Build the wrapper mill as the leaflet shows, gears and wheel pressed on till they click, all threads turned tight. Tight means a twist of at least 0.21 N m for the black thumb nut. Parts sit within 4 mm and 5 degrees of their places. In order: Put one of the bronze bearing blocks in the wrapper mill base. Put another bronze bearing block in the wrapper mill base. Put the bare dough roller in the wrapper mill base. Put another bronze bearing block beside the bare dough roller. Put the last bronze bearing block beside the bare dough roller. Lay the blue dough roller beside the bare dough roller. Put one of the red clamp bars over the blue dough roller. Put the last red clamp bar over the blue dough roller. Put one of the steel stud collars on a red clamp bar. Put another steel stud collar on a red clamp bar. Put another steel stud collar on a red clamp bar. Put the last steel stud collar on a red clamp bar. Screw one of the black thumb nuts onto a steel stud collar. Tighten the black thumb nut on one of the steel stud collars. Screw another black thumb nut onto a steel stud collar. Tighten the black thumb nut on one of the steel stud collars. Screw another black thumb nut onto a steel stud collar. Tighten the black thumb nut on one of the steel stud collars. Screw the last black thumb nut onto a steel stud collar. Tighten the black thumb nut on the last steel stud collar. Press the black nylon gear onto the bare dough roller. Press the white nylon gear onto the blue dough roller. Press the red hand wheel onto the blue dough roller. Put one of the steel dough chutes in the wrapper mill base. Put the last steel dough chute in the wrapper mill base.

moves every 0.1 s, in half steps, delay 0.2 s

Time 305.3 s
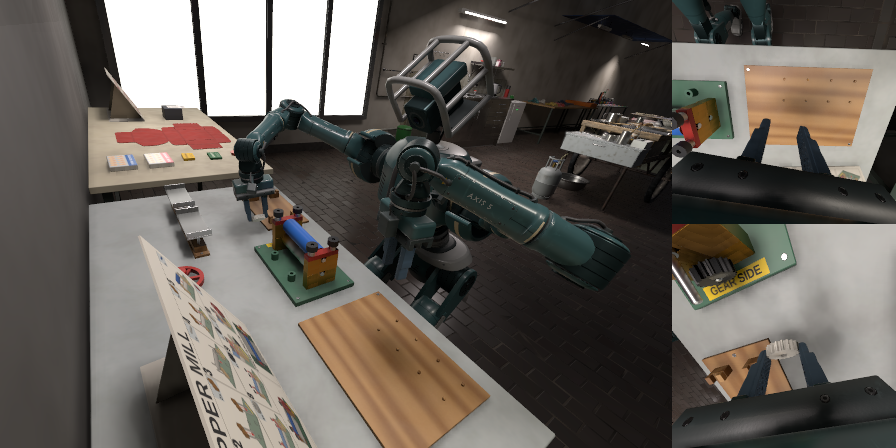C529 R453617470513599500411512455039e466551538 L537587375500600501538500408038e604558354

R546468473426494473500e528552584
R537474477438496478500e527542564
R529486478463498487500e512524527
R521498481
R513502487
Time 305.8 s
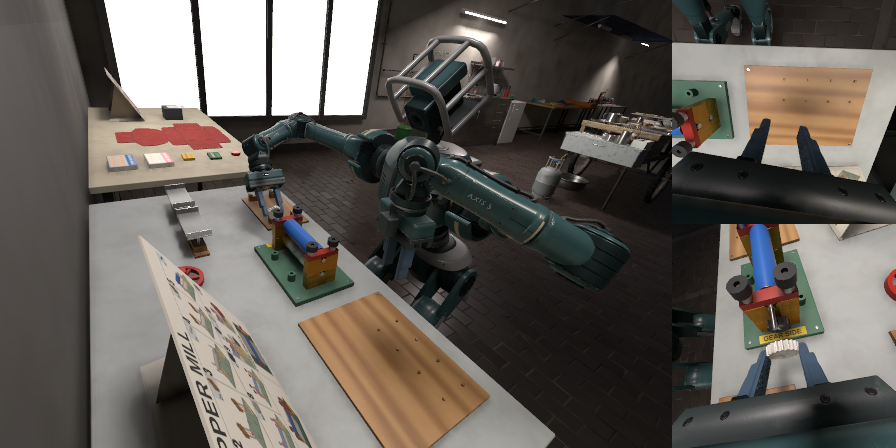C529 R466609463538572442416500445039e472565563 L537587375500600501538500408038e604558354

hold
R500502502
hold
hold
hold
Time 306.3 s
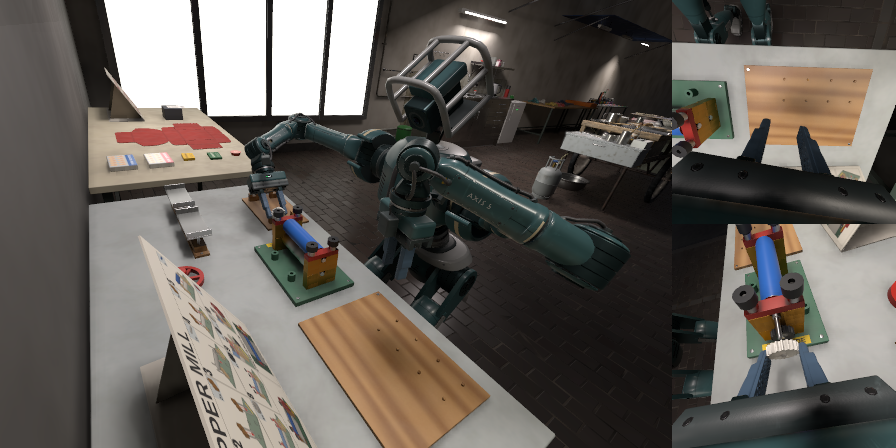C529 R468609461539571441416500445039e472566564 L537587375500600500538500408038e604558354

hold
R500500498
R502500496
R504498496
R506498496
R506500496
R506500496
R504500494
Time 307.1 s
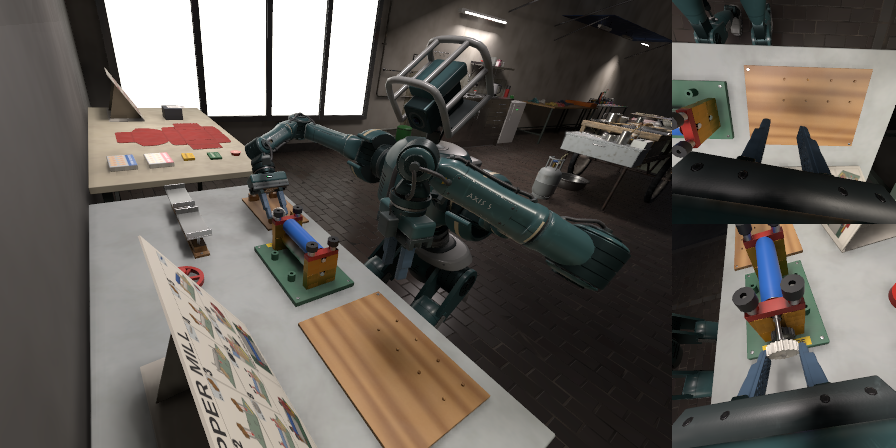C529 R469609460539571441416500445039e472566563 L537587375500600500538500408038e604558354

R503500492
R504500494
R506500494
hold
R502500498
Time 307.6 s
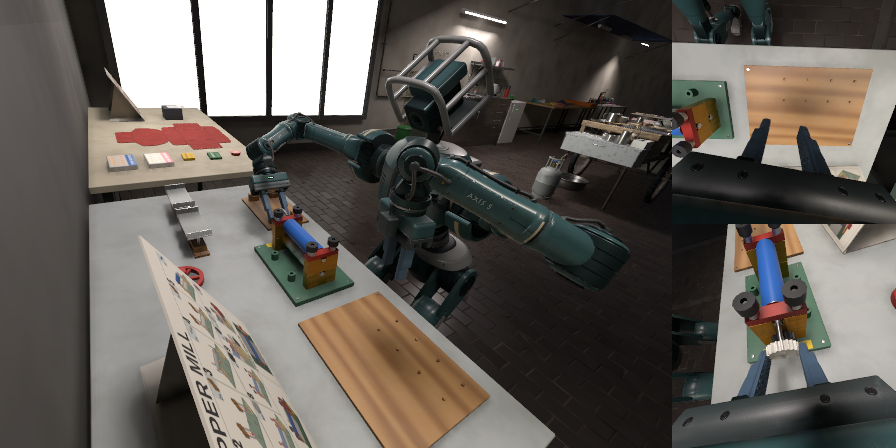C529 R470609458539571441416500445039e471565562 L537587375500600500538500408038e604558354

hold
hold
R507500489
R515500479
R516500475
R514500477498500500500
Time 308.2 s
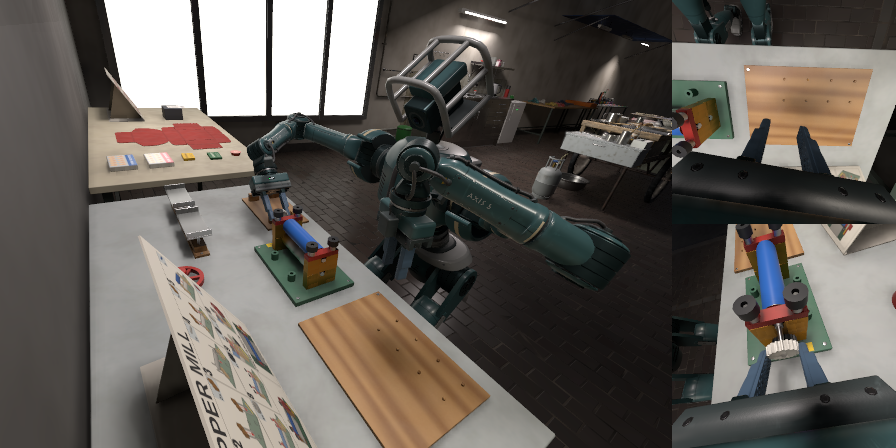C529 R471609457539571441416500445039e471565561 L537587375500600500538500408038e604558354

R513500479
R511500483
R511500485
R513500483
R515500481
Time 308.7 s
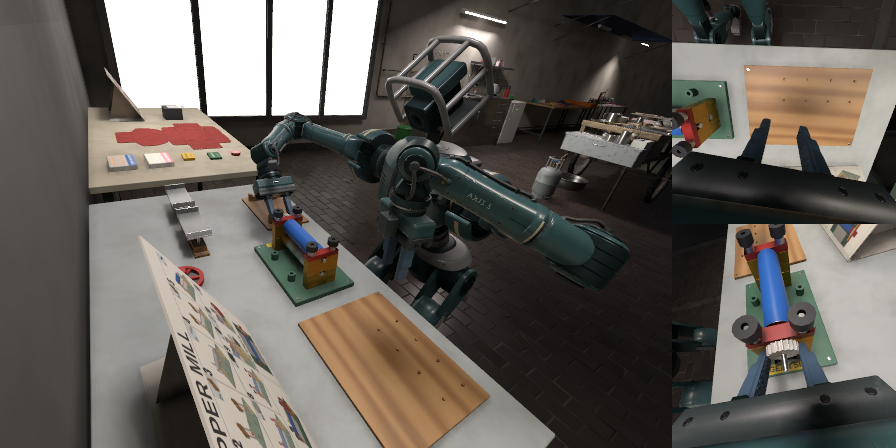C529 R475609451538571441416499445039e469564557 L537587375500600500538500407038e604558354

R517500479
R515500479
hold
hold
R511500485
R507500489
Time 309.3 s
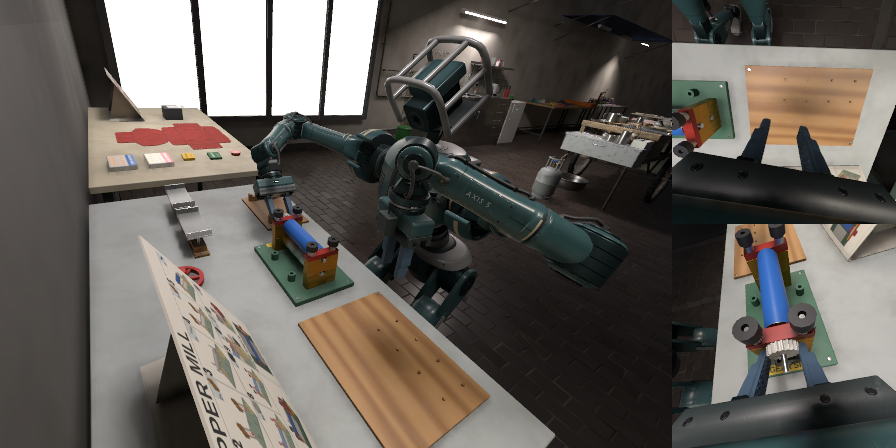C529 R475609451538571441416499445039e469564556 L537587376500600500538500407038e604558354

R504500496
R500500500
R498500504
R496500506
hold
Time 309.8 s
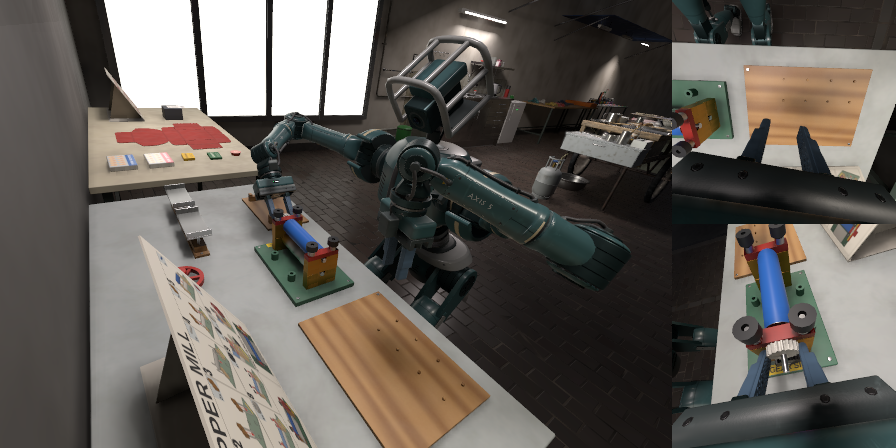C529 R475609451538571441416499445039e469564557 L537587375500600500538500408038e605558354

hold
hold
R498500502500500498515
hold
hold
R500500500
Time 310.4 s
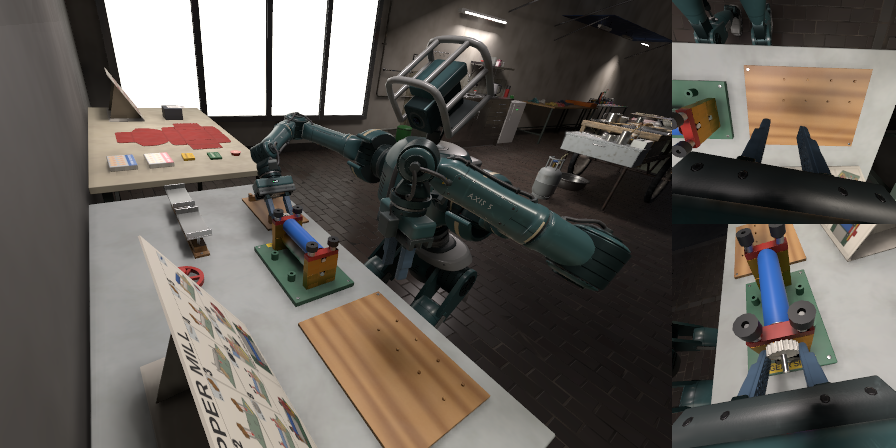C529 R474609452539571441416500445041e469564557 L537587375500600500538500408038e604558354

hold
hold
R489490517
R478480532500500502485
R476472526498498504500
R476470508495494510500
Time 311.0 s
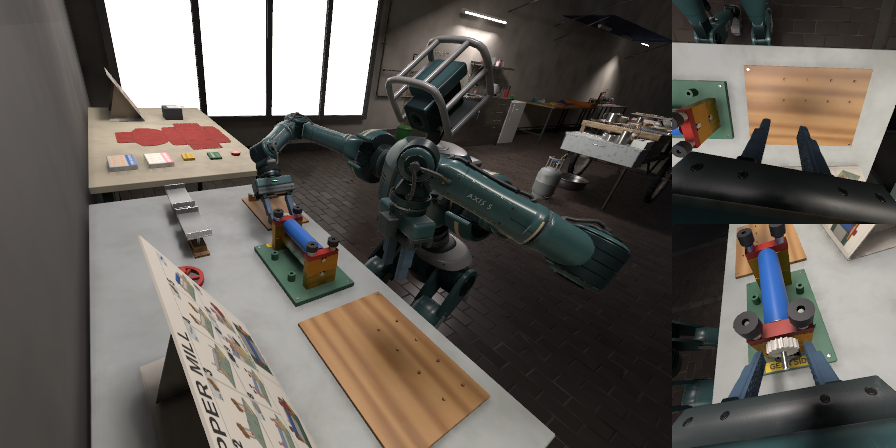C529 R473608453539570441416500445054e470565559 L537587375500600501538500408038e604558354

R468472478490484531500
R457476455485474549500
R448492439484468559500e480478449
R443510434486466563500
R441518434489462571500
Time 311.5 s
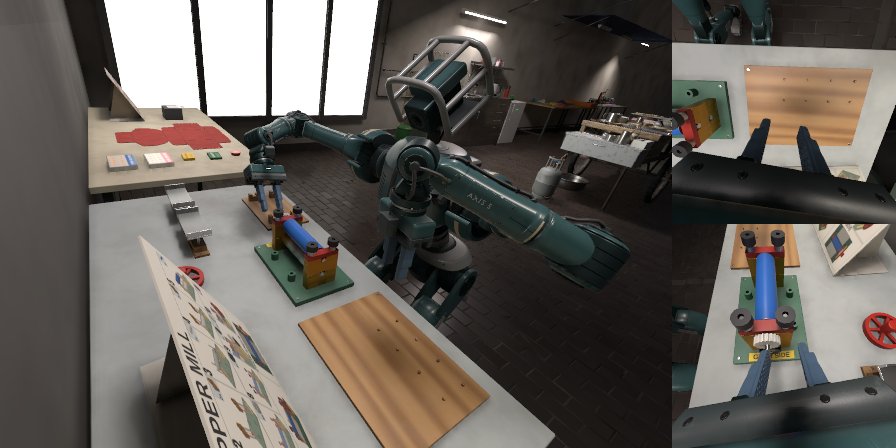C529 R465600452530574439426477437039e469562557 L537587375500600500538500408038e604558354

R441522434493460575500
R439524432497458576500
R435526428501456578500
R433526426507456578500
R435526428513456577500e496486418
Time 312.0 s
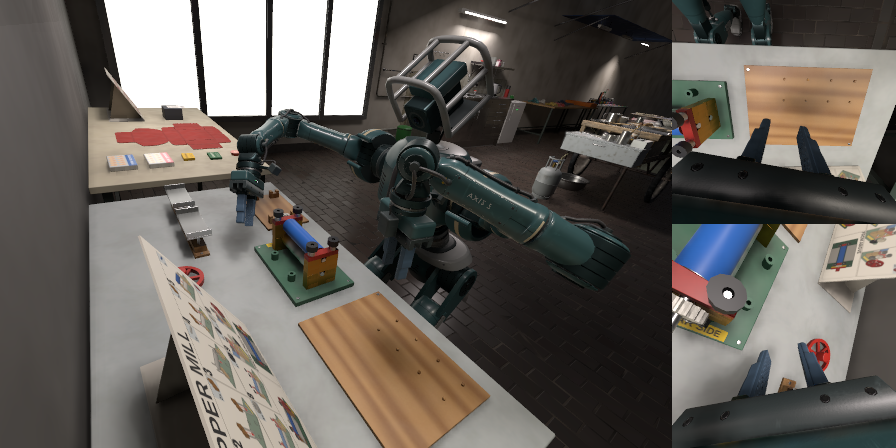C529 R448605434501579439483440422039e464559540 L537587375500600500538500408038e604558354

R435526428517456577500
R435524428523456577500
R441522436525462568500
R450518445522470559500
R463512460517478543500
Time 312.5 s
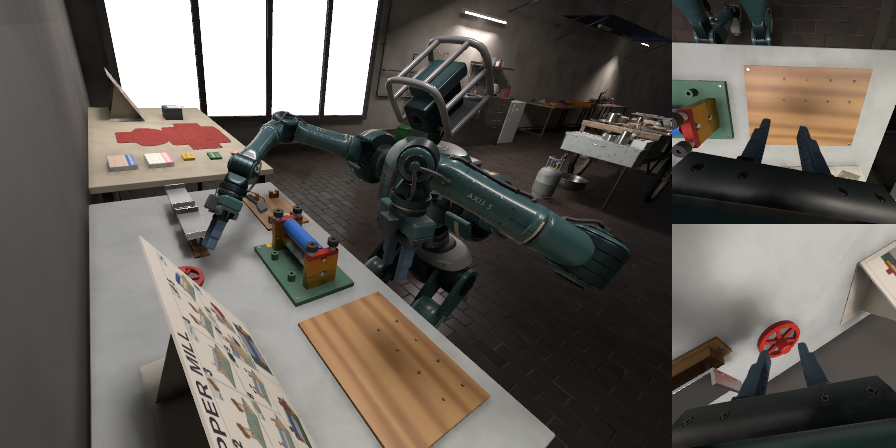C529 R430612414469576443556466424039e463558517 L537587375500600500538500408038e604558354

R476508476512486527500
R489504489
R496502496502498504500
hold
hold
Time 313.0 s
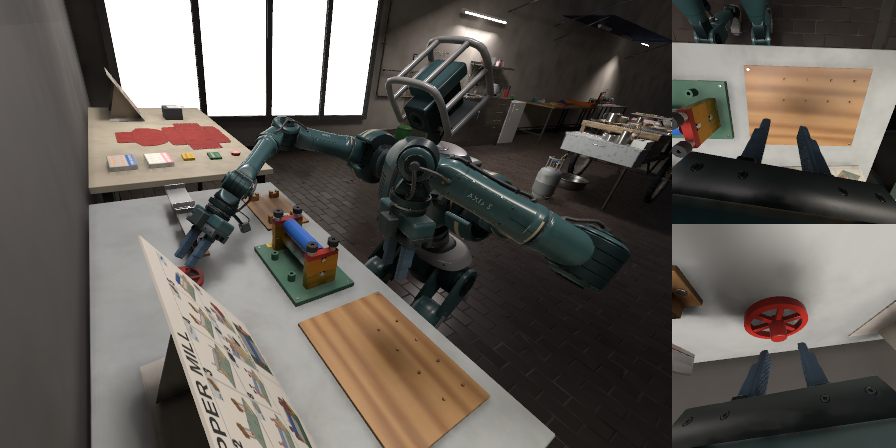C529 R422614404453571447575500434039e466559504 L537587375500600500538500407038e604558354

hold
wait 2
R496514500
R492530499498500500500
R490536495
R489534493
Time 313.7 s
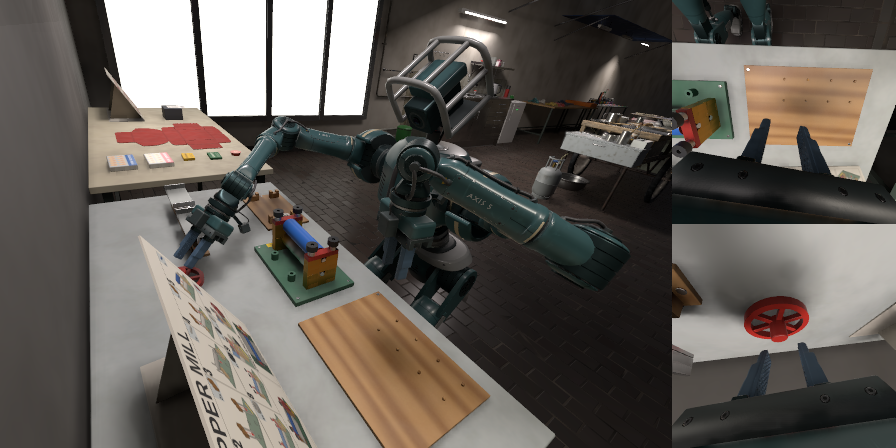C529 R421615404453571447575500434039e466560504 L537587375500600500538500408038e604558354

R493526492
R496520494
hold
hold
R500500500
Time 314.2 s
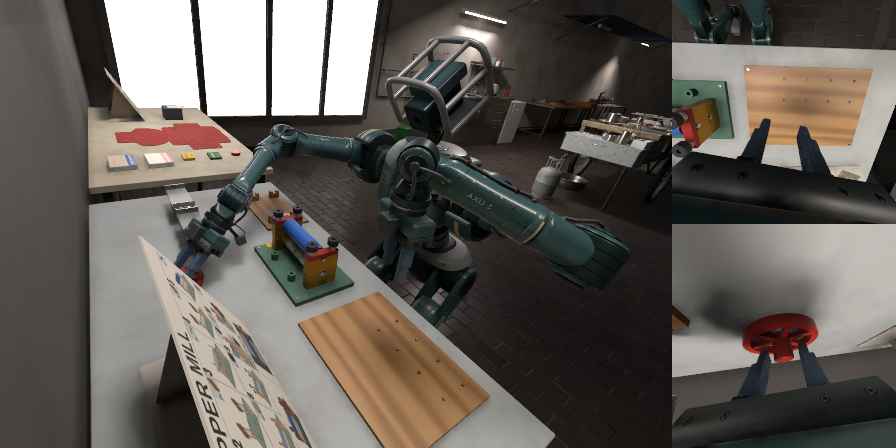C529 R419623402453570446575500434039e466565501 L537587375500600500538500408038e604558354

R500500500500502498461
hold
R500500500500500500500
hold
hold
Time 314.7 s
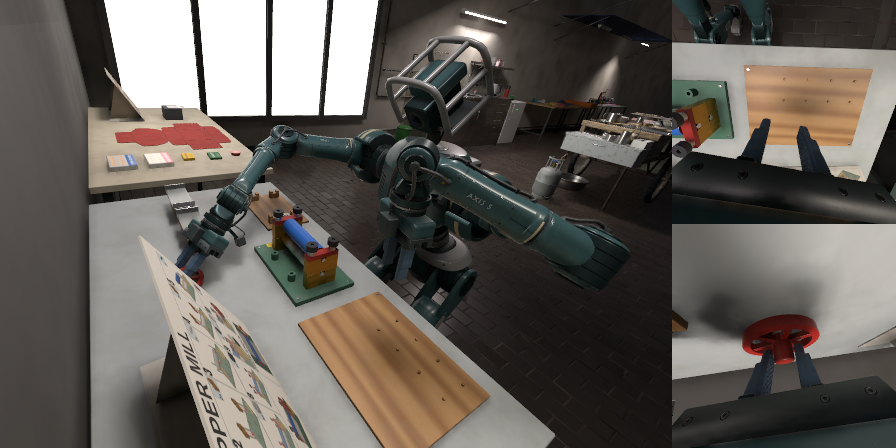C529 R419624402453571447575499433026e466565501 L537587375500600500538500408038e604558354

hold
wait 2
R500478502
R504460506500500498500e501472510
R511458513495506488500
R518472525490514479500
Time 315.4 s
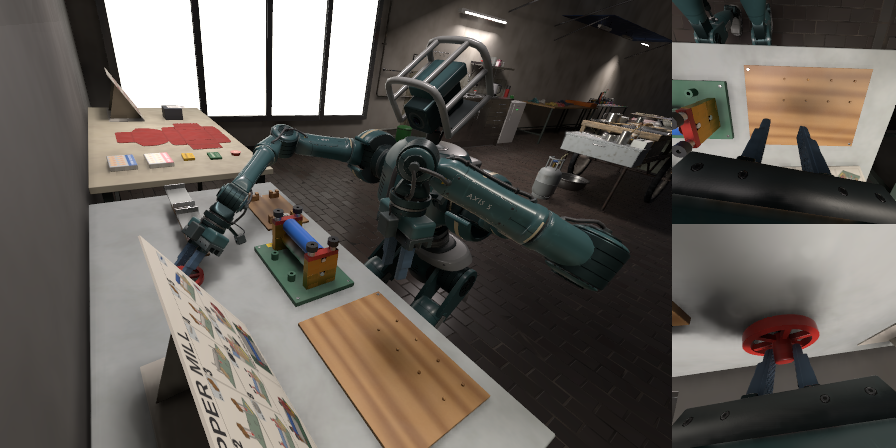C529 R419621403453571447575499434025e466565501 L537587375500600500538500408038e604558354

R527480536486518467500
R533480544481522461500
R535482548481524457500
R535482548481524457500
R535482548485524457500
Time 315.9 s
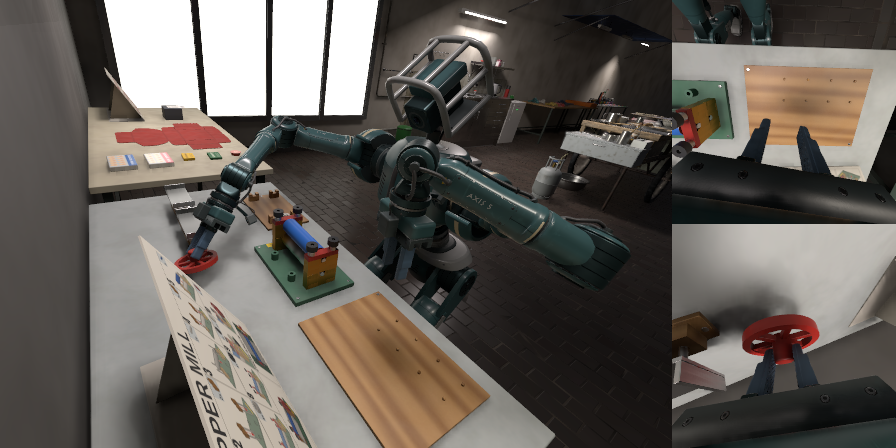C529 R426614412465575444560472425025e464560512 L537587375500600501538500408038e604558354

R535482548489524457500
R537482548489526455500
R538482550491526455500
R536482550493526454500e506500554
R535482548493526454500e508500552
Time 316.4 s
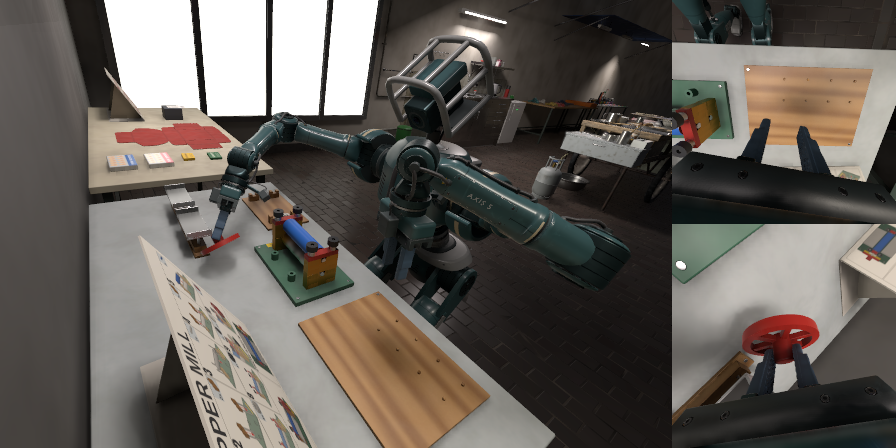C529 R436609425483578440522444420025e463560529 L537587375500600501538500408038e604558354

R538482550495526454500e510500551
R538482552499526454500e511498549
R536482550501524454500
R535482548503524456500
R533484544503524458500
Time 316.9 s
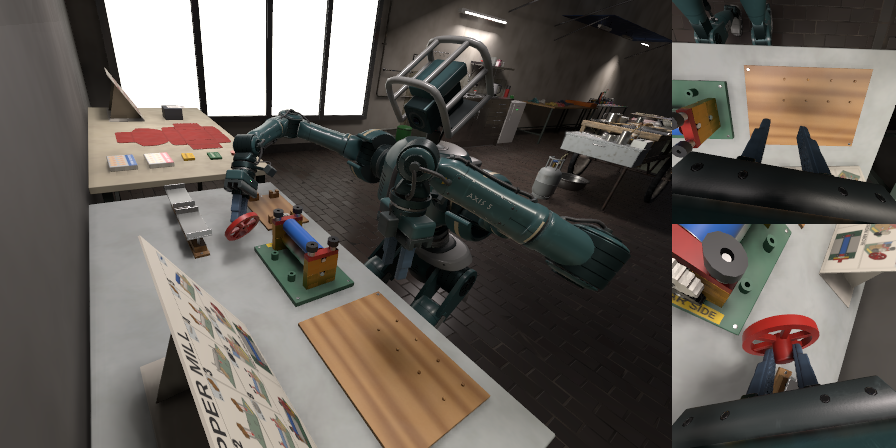C529 R446605439502579438477441423025e465560544 L537587375500600501538500408038e604558354

R529486538503522460500
R527488538503520464500
R527490540504518468500
R529498542506516470500
R529508540508516467500
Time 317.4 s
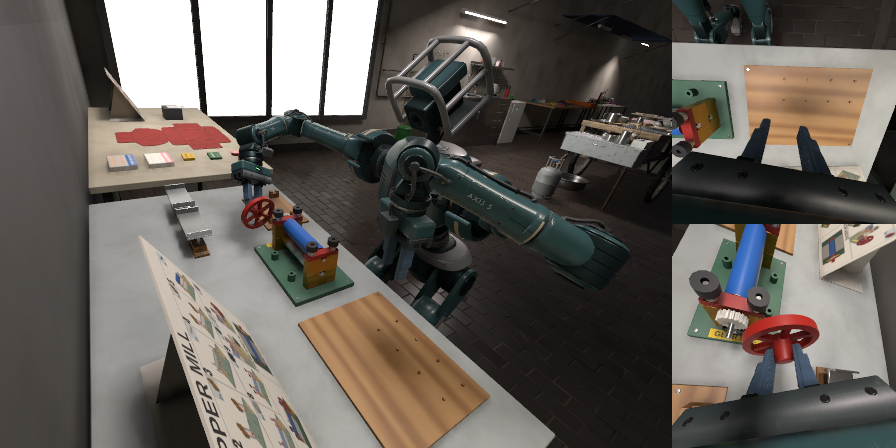C529 R454601451519576438441459431025e468561554 L537587375500600501538500408038e604558354

R531520542509518463500
R531528542513520461500
R529528536513520463500
R524524524510516469500
R521518509505508484500
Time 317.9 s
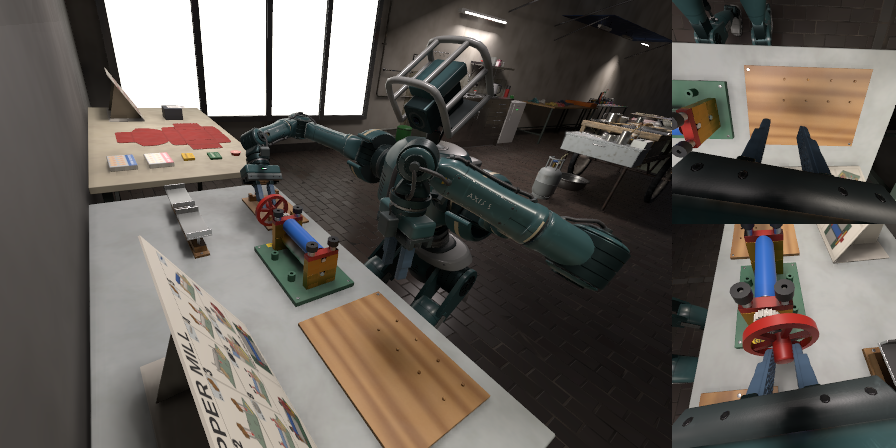C529 R463605462534573441420488441025e472565563 L537587375500600500538500408038e604558354

R516512495502502494500
R509508491
R504502496
hold
hold
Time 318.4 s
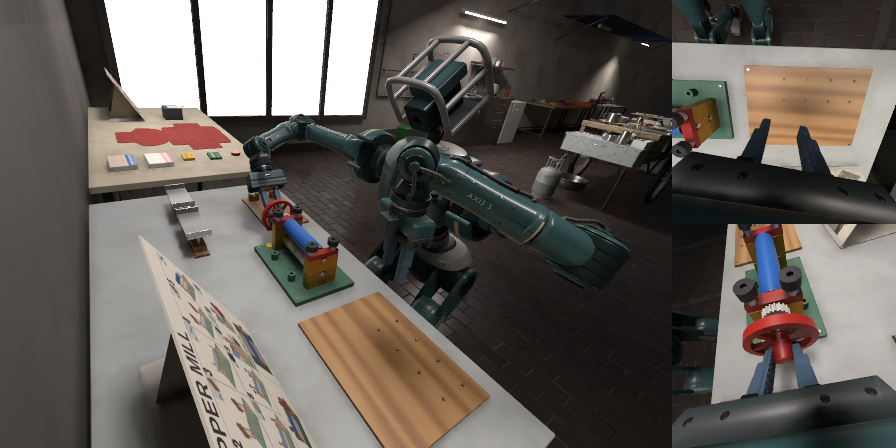C529 R467609463539571441416500445025e473567565 L537587375500600500538500408038e604558354

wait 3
R502500498496500498500
R504498494492500497500
R506498494494500496500
R506498494496500496500
R505500492
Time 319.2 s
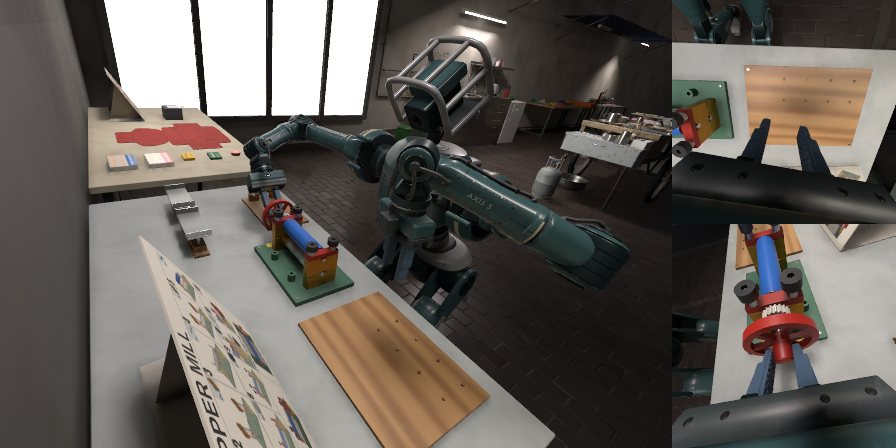C529 R467609462540569439417499445025e473567565 L537587375500600500538500408038e604558354

R503500492
R505500492
R506500494
R504500496
hold
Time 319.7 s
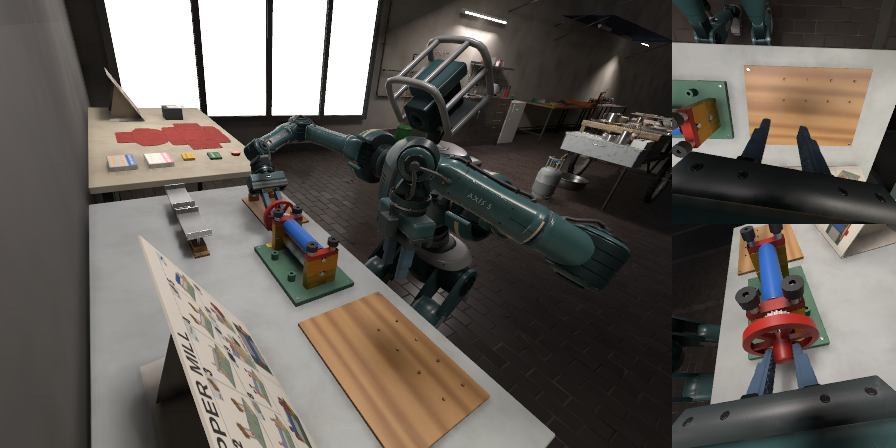C529 R469609460541567438417500445025e472568565 L537587375500600500538500408038e604558354

hold
hold
R504500494
R509500487
R511500483
R511500483e495488490
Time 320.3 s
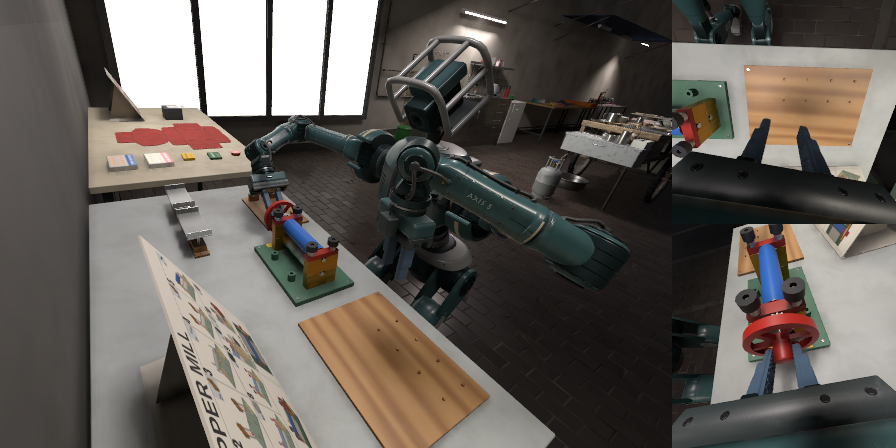C529 R469609459541567438417500445025e472568564 L537587375500600500538500408038e604558354

R513500483e495490490
R515500479
R516500475
R518502475
hold
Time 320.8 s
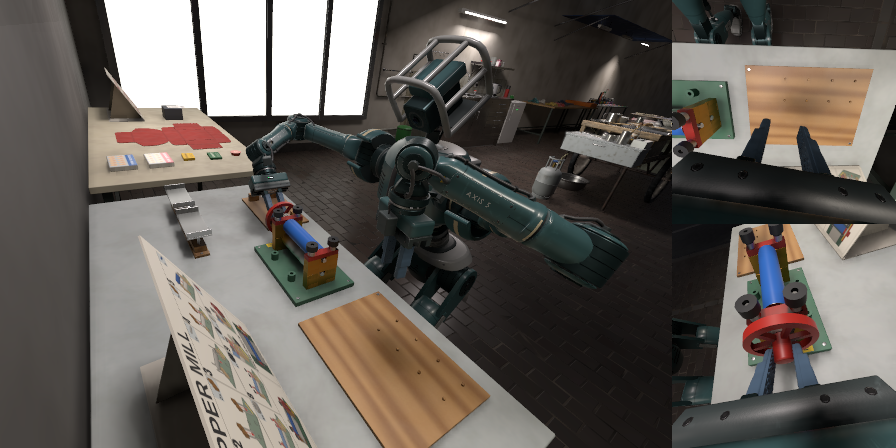C529 R470608458540568438416500445025e471566562 L537587376500600500538500407038e604558354

hold
R515502481
R509502487
R504502496
R500502502
R498502504
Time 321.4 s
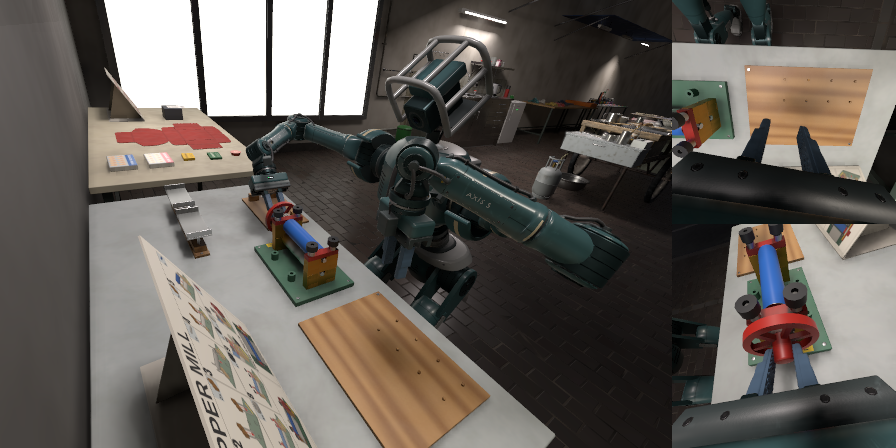C529 R470608458540568439416500445025e471566562 L537587375500600500538500408038e604558354

R496502506500500500500
hold
R496502504
hold
hold
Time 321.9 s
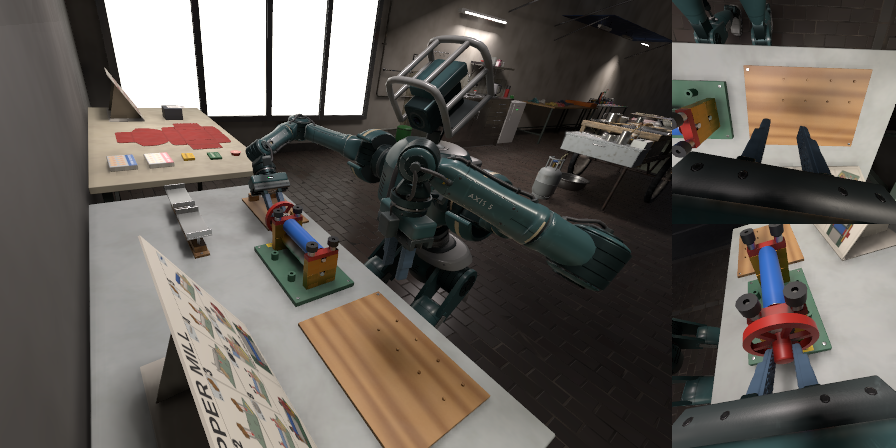C529 R470608458540567438416499445025e472567563 L537587375500600500538500408038e605558354

R498500502500500500514
R500500500
hold
hold
hold
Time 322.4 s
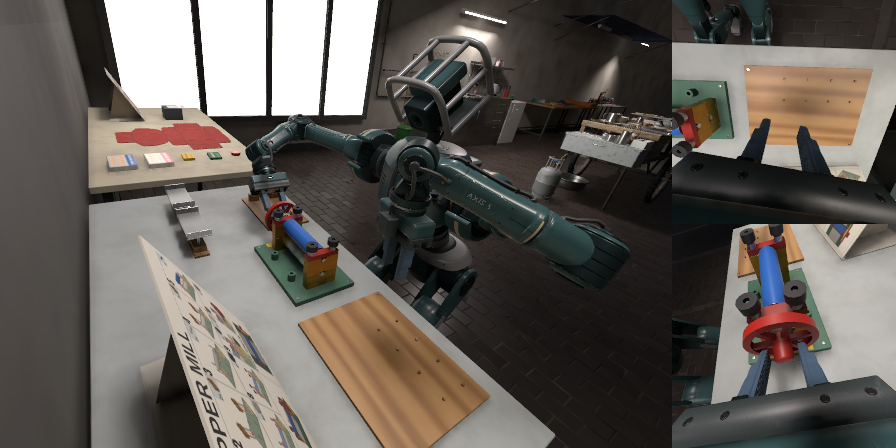C529 R470608459540567438416500445039e472567564 L537587375500600500538500408038e604558354

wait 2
R489490519
R476480534498498502477
R472482526495486512500
R475490510492472527500
R476496496487454543500
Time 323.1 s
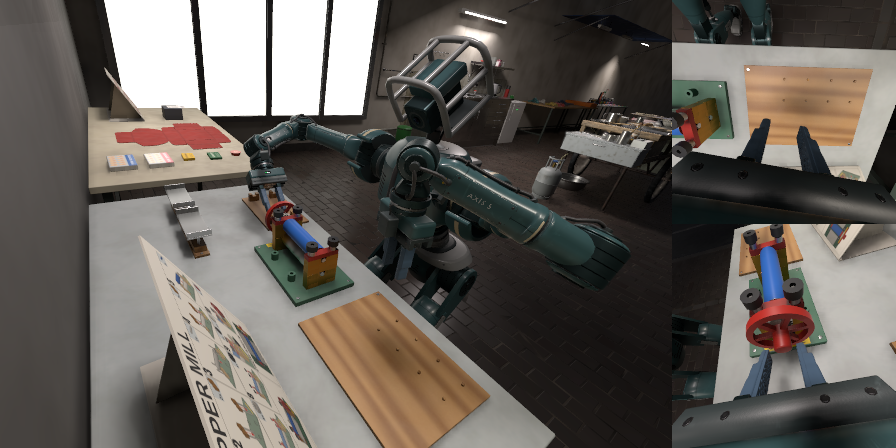C529 R467606463540567438417497444031e474567566 L537587375500600500538500407038e604558354

R473500488482440555500
R471500482480436560500
R469500480478434562500
R469500480478432562500e488490473
R469498482480432560500
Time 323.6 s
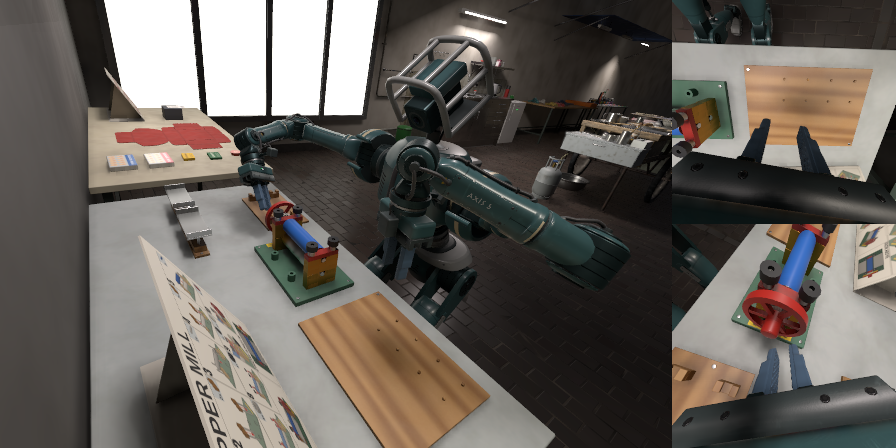C529 R459605461536576446466457417016e470566560 L537587375500600500538500408038e604558354

R471498482484428555500
R471500482488424553500
R469498482490422553500
R469498482491424551500
R469500482489422551500
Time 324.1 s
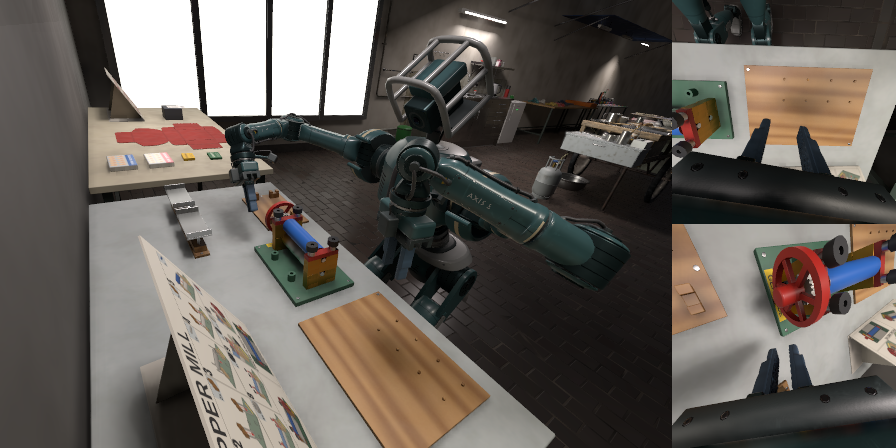C529 R451604456527585454550447431016e466565550 L537587375500600500538500408038e604558354

R469498482489420551500e492494466
R471498482493420547500e494490464
R471498482497418542500e493492458
R469498484501418540500e493494454
R469498482501416538500e495494454
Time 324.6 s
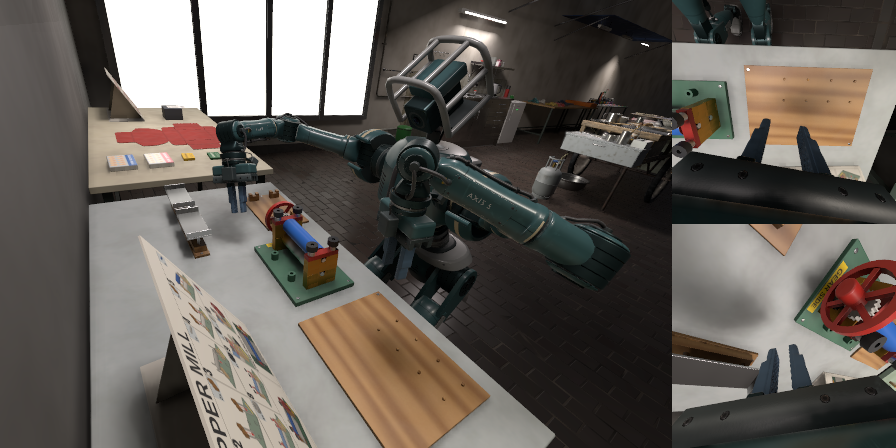C529 R442604451516592464598480494016e463563540 L537587375500600500538500408038e604558354

R471498482503414538500
R469498482503414538500
R469496482504414536500
R469498482506412534500
R471498482510412529500
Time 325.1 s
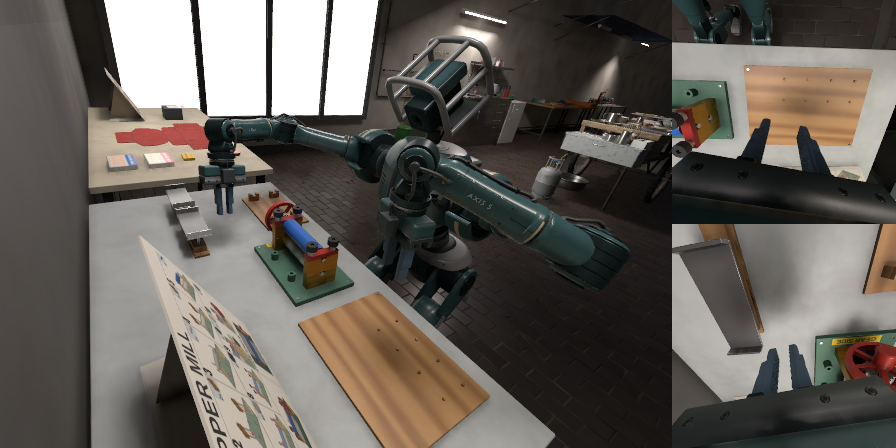C529 R433603446506597475572513568016e462562528 L537587375500600500538500408038e604558354

R469498482512410525500
R469496484514410525500
R471498484516412523500
R473496484515420521500
R475496486513430519500
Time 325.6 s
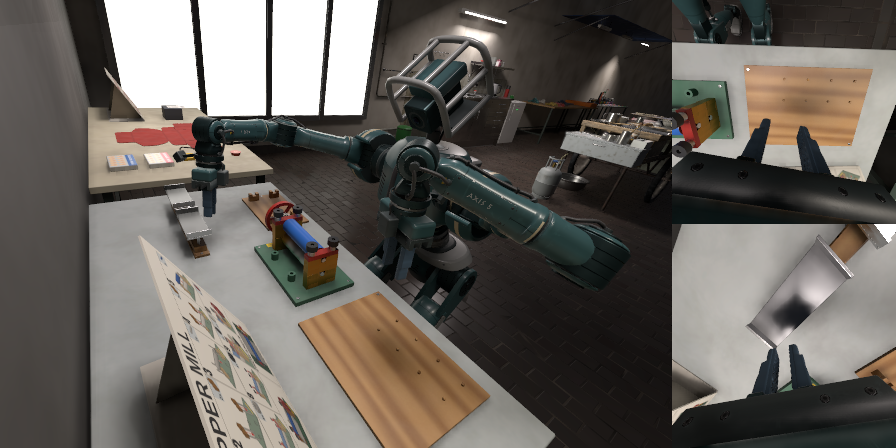C529 R425602441497599487493513599016e463561514 L537587375500600500538500408038e604558354

R479498489509446515500
R487500493505466510500
R494500496502484504500
hold
hold
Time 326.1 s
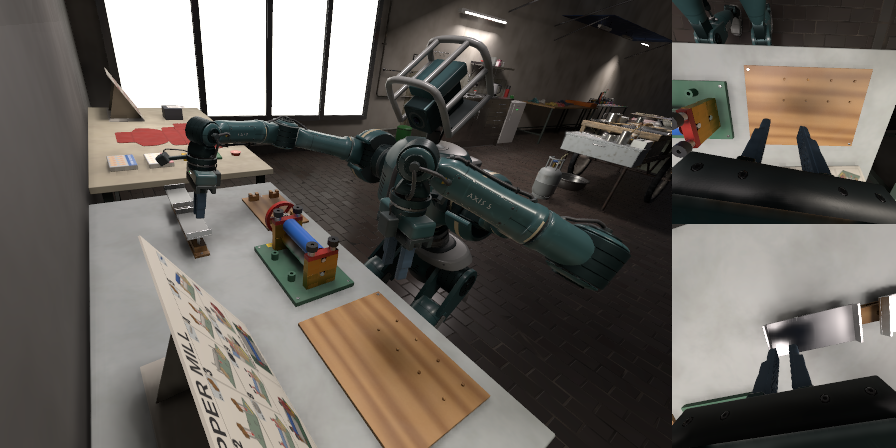C529 R420602438489599492445500583016e465560506 L537587375500600500538500408038e604558354

hold
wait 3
R511512485
R520528473502502500500
R518538473
R513540481500502500500
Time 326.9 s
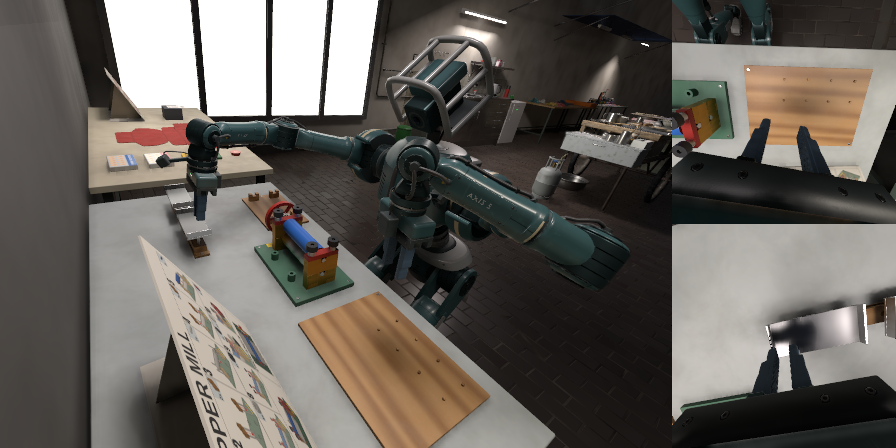C529 R421604436489599492445500583016e465560505 L537587375500600500538500408038e604558354

R505536492
R502528498
R500516500
hold
hold
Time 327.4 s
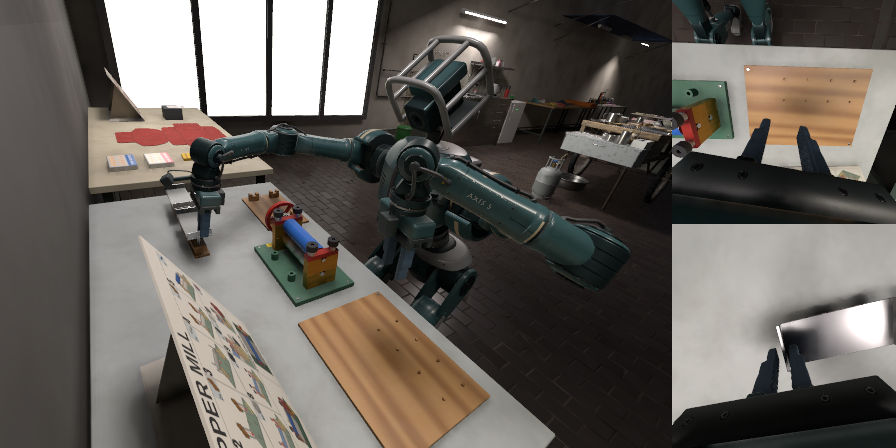C529 R424613433489599493446500584016e465564502 L537587375500600500538500408038e604558354

R500500500500500500484
hold
hold
hold
hold
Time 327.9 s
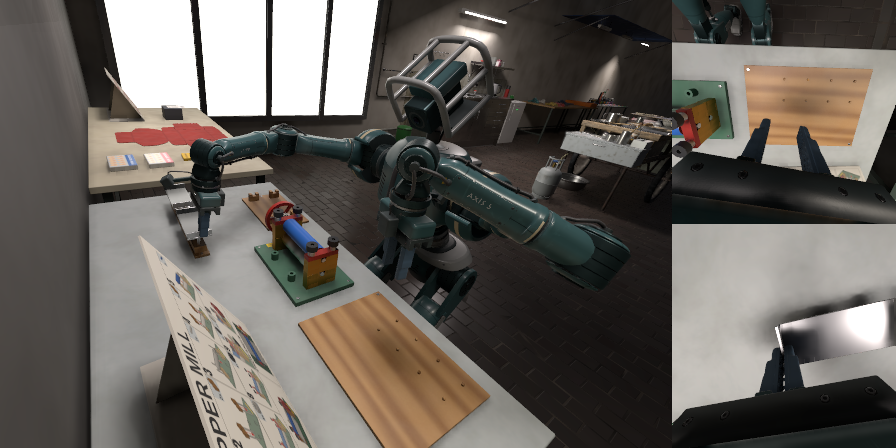C529 R423613433488599493446500584004e465565502 L537587375500600500538500408038e604558354

hold
R500474500
R500450500
R504440500500506500500
R508450499500516500500
R512458497500532498500
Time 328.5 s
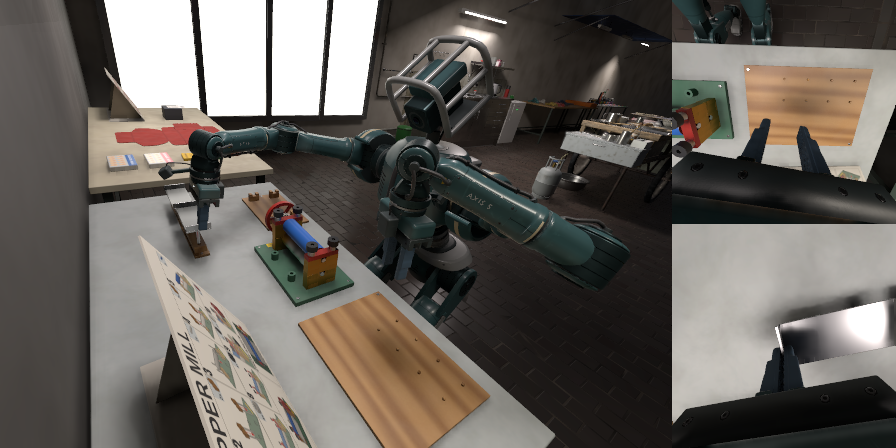C529 R424606433489599493446500584003e466562502 L537587375500600500538500408038e604558354

R518466499500544494500
R520468499498550494500e508476493
R520470499498552494500
R520468497500552494500
R520470499500552494500
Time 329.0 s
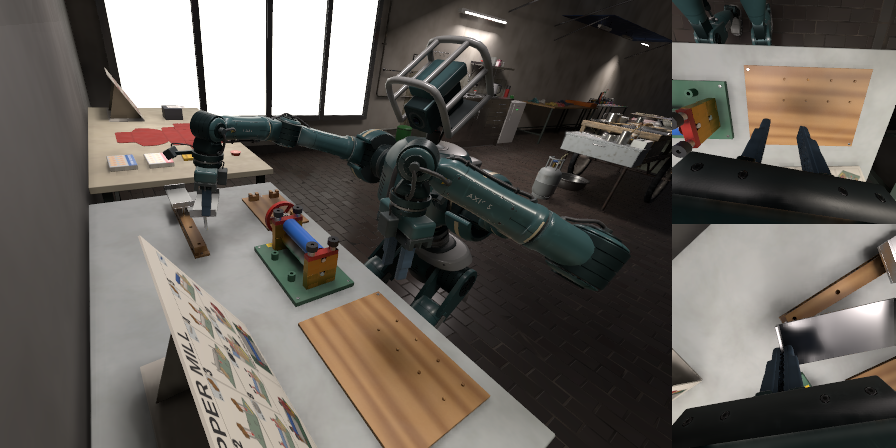C529 R428596432491599495480503598003e467556500 L537587375500600500538500408038e604558354

R520470499500552496500
R520470499500552496500
R522468496500552496500
R522468498500552496500
R520470501502552494500
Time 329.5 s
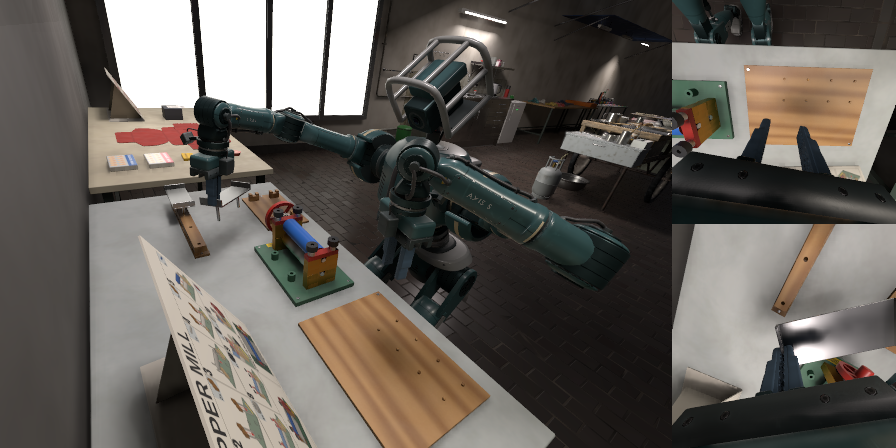C529 R434588432495600497531504595003e470552498 L537587375500600500538500408038e604558354

R520470499502552494500
R520472497502548496500
R518474499502544498500
R518480499502542496500
R518490499502542496500
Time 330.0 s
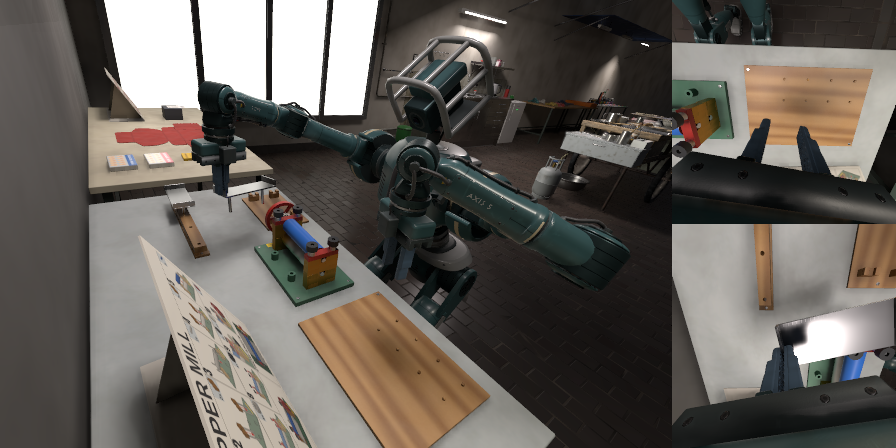C529 R439580431498600500571501570003e472548495 L537587375500600500538500408038e604558354

R520498499504548496500
R522504498504552496500
R522512498504552498500
R520522499506552498500
R522530498506552496500
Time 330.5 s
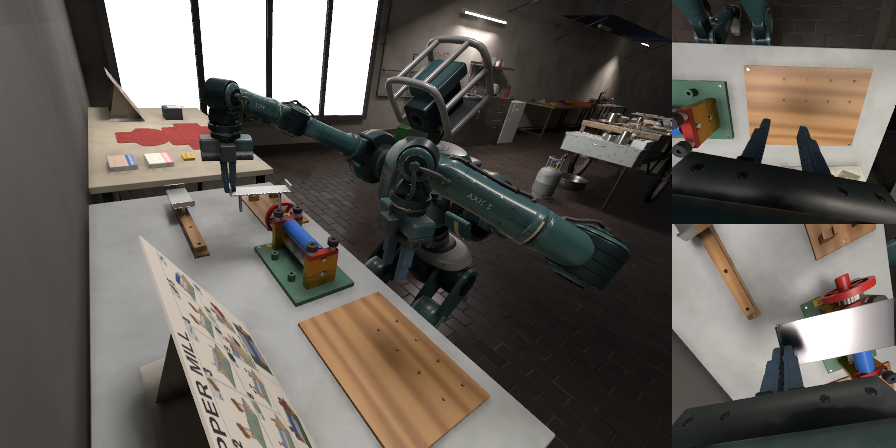C529 R445579431502600502595498531003e473546495 L537587375500600500538500408038e604558354

R522534498504552496500
R522534500504552498500e493506513
R522534500506552498500e495504508
R522534498506552498500
R520534497506552498500
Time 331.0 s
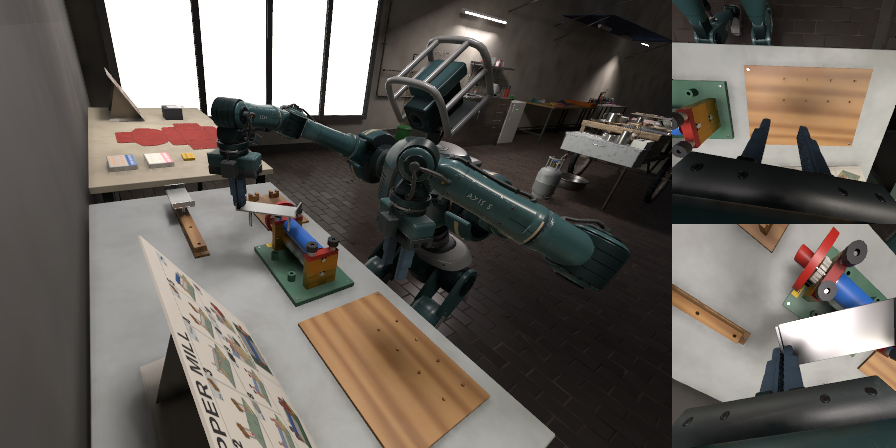C529 R450588430505600504598496481003e471549497 L537587375500600500538500408038e604558354

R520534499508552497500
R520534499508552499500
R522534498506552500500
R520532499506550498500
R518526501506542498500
